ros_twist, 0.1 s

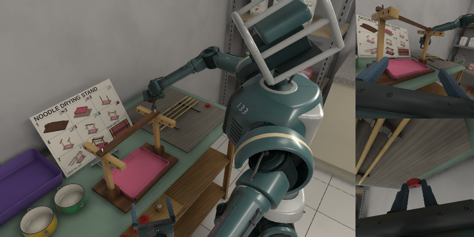R 548 -520 115, 30 -62 -73, 90 44 -1, 28. L 387 146 123, 38 -92 12, -92 -39 -3, 110. Base. Camera 194 700 932, 13 -79 -60, -99 -16 -1

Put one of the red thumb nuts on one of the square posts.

right_twist: {linear: {x: 0.026, y: 0.171, z: 0.198}, angular: {x: 0.08, y: 0.08, z: 0.49}}
right_gripper: {position: 0.000}
left_twist: {linear: {x: 0.000, y: 0.000, z: 0.000}, angular: {x: 0.00, y: 0.00, z: 0.00}}
left_gripper: {position: 0.110}
cmd_vel: {linear: {x: 0.000, y: 0.000}, angular: {z: 0.00}}
